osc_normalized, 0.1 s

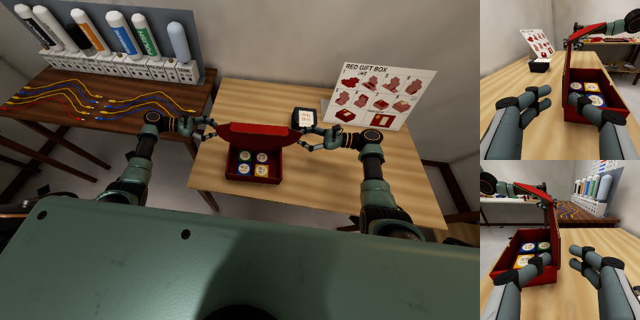R 546 -207 174, 16 95 -27, 99 -14 9, 27, tips 0 -22 146, 12 22 147, -12 21 147. L 544 176 174, 17 -95 -27, -98 -15 -9, 26, tips 0 22 146, 12 -21 147, -12 -21 147. Base. Camera 117 7 738, 46 5 -89, 12 -99 0

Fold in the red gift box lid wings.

[-0.001, 0.037, -0.005, 0.000, 0.000, 0.000, 0.72, 0.000, 0.008, 0.000, 0.000, -0.008, 0.000, 0.000, -0.008, 0.000, -0.001, -0.033, -0.003, 0.000, 0.000, 0.000, 0.74, 0.000, -0.008, 0.000, 0.000, 0.008, 0.000, 0.000, 0.009, 0.000, 0.000, 0.000, 0.000]
